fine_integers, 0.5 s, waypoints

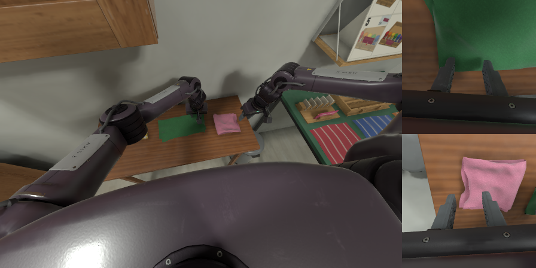R 455 -316 871, 14 14 -98, -11 99 13, 37. L 573 -79 794, 24 0 -97, 13 99 4, 39. Base. Head -12 63. Camera 118 -16 1456, 44 -9 -89, -20 -98 0
45494,-31592,87133,-1490,29843,2047,3716,57255,-7884,79364,2001,28909,303,3938,0,0,0,-2011,11005

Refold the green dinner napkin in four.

45473,-31630,87118,-1518,29845,2014,3716,53325,-10145,79364,1591,28621,1026,4238,-5,35,1,-1976,10980
